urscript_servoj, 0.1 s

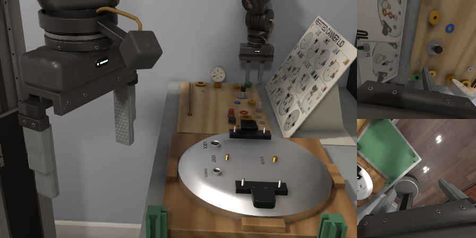R joints 100 44 -113 105 -72 3 150, 502 -329 335, 0 0 -100, 0 -100 0, 110. L joints 51 65 -122 49 -22 23 -148, 300 724 54, -1 0 -100, -89 -46 1, 29. Torso joints 945. Base. Camera 777 -625 567, -45 78 -43, 86 50 2
servoj([1.7473, 0.7679, -1.9785, 1.8390, -1.2638, 0.0487, 2.6235]) # right
rq_move(0) # right
servoj([0.8842, 1.1308, -2.1358, 0.8563, -0.3904, 0.3954, -2.5796]) # left
rq_move(187) # left
set_torso([0.945])
set_base([0.000, 0.000, 0.0000])

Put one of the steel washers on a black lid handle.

servoj([0.8244, 1.0879, -2.1200, 0.7839, -0.3467, 0.4248, -2.5583]) # left
set_base([0.000, 0.000, -0.0003])
